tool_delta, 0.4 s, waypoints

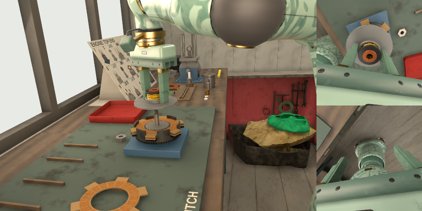R 365 58 1002, 0 100 0, 72 0 69, 110. L -20 171 623, 0 100 0, -69 0 72, 49. Base. Camera 1081, -2 30 95, 100 7 0

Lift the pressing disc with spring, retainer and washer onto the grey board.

R500500500500500500500 L562416537500500500490 B500500500
